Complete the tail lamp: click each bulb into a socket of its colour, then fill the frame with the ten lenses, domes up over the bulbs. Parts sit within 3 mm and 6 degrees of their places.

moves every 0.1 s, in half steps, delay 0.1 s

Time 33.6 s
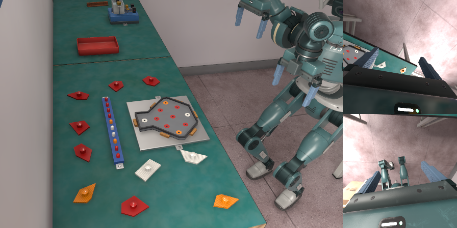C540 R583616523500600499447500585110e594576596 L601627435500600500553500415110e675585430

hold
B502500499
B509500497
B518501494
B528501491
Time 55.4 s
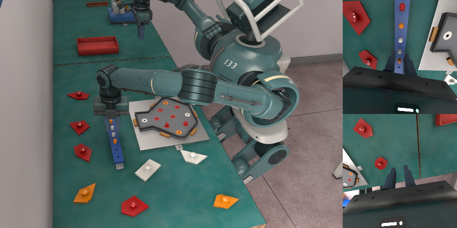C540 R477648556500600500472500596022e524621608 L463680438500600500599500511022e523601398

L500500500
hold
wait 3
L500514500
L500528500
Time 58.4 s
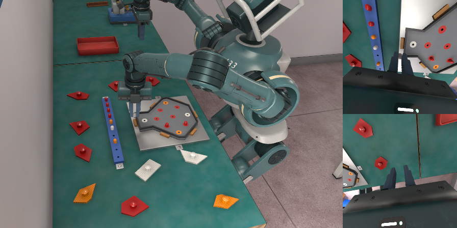C540 R477649556500600500472500596022e524621608 L484674455500600499599500511011e528589402

L528530523
L512526508
L503516501
hold
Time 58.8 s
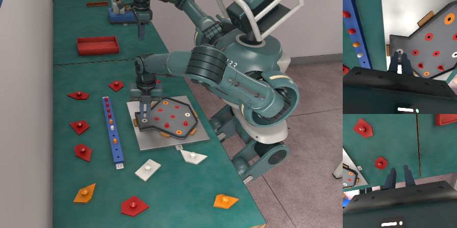C540 R477649556500600500472500596022e524620608 L490680459500600500599500511011e527590404

hold
hold
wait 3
L498504501
L497508499
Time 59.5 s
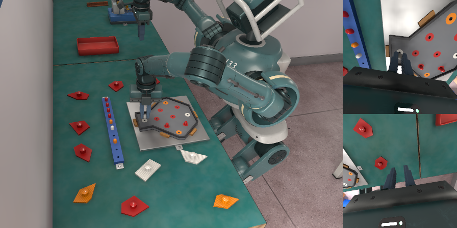C540 R477649556500600500472500596022e524621608 L489680459500600500599500511011e527590404

L497510499
L500510500
L501510502
L500512500
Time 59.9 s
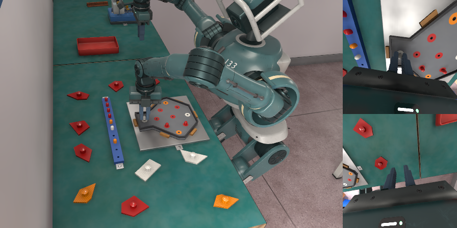C540 R477649556500600500472500596022e524621608 L489682459500600500599500511011e526591404

L500514500
L500516500
L500520500
L500524500
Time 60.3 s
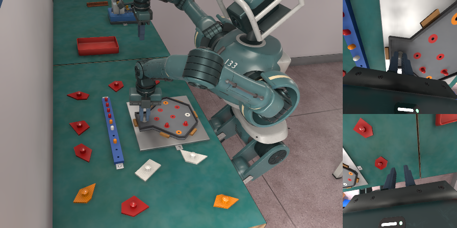C540 R477648556500600500472500596022e524620608 L489684459500600500599500511011e526591405

L500526500
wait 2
L500516500
L500508500
L500502500
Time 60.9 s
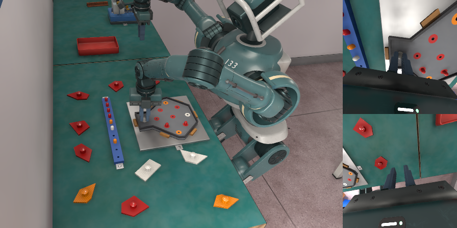C540 R477649556500600500472500596022e524621608 L489684459500600500599500511011e526592405

L500498500
hold
hold
hold
L500498500500500500510
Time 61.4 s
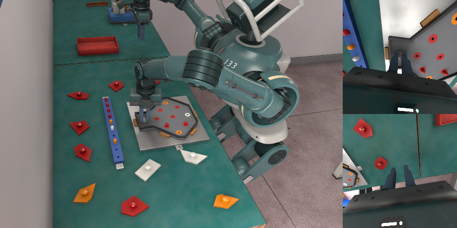C540 R477648556500600500472500596022e524620608 L489684459500600500599500511011e526591404

L500500500500500500507
hold
hold
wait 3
L500480500
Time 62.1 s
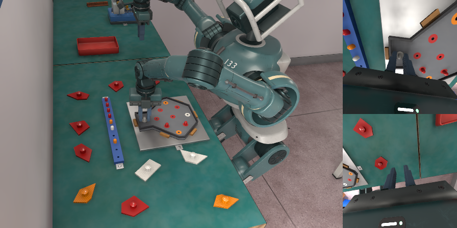C540 R477648556500600500472500596022e524620608 L489684459500600500599500511018e526591404

L496460501500498500504
L475450503500488500500
L450454505500476500500
L426468508500468500500e485506532
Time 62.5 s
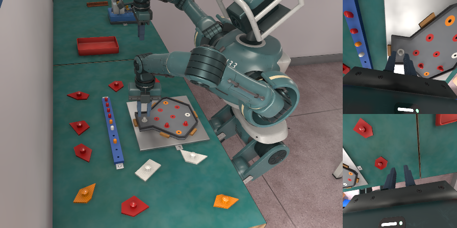C540 R477648556500600500472500596022e524620608 L486676459500600500599500517022e527589405

L411484509500464500500e473518545
L407500509500464500500e466532550
L410508507500464500500
L423520507501466502500
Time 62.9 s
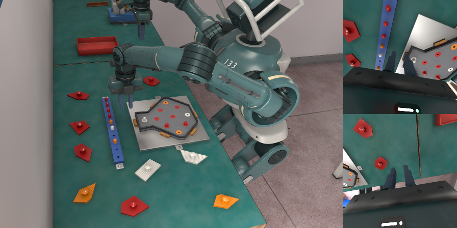C540 R477649556500600500472500596022e524621608 L467673461501600500591499542022e520596416

L439530504501472502500
L465532503501480502500
L486526501499488503500
L496514500
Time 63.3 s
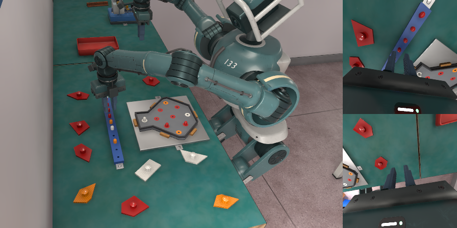C540 R477649556500600500472500596022e524621608 L457678462501600500582499557022e516602421

L500504500500498500500
L500502500
hold
L500500500
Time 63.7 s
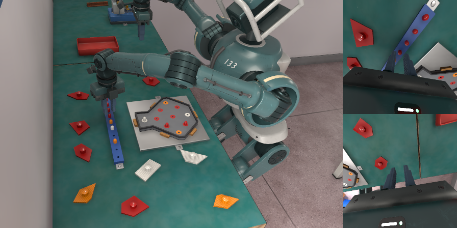C540 R477649556500600500472500596022e524621608 L456680463500600500580500560022e515604421

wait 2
L500514500
L500528500
L500530500e493520494
L500520500e493520492
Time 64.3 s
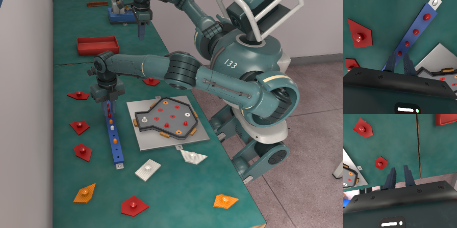C540 R477649556500600500472500596022e524620608 L456683463500600500580500559022e515606421

L500510500e497512493
hold
hold
L500500500500500500478
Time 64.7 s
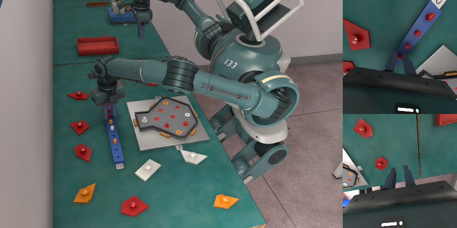C540 R477649556500600500472500596022e524620608 L456685463500600500580500559022e514608420

hold
hold
hold
hold
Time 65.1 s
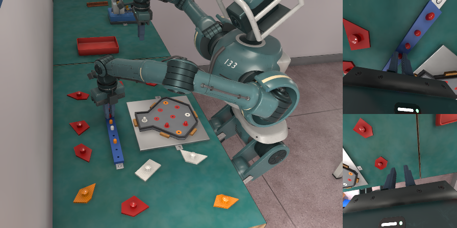C540 R477649556500600500472500596022e524620608 L456685463500600500580500559010e514608420

hold
L500480500
L504458500
L523444499
L549446500
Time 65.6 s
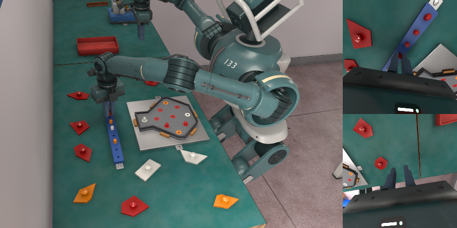C540 R477649556500600500472500596022e524620608 L456681463500600500580500559010e515605419

L573464499
L589482502
L595494501e539450468
L599498500
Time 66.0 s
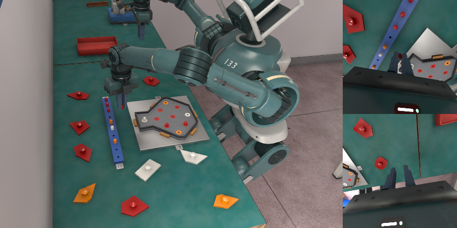C540 R477649556500600500472500596022e524620608 L471673463500600500580500559010e522594412

L599504500
L593508502
L580520501
L565530500
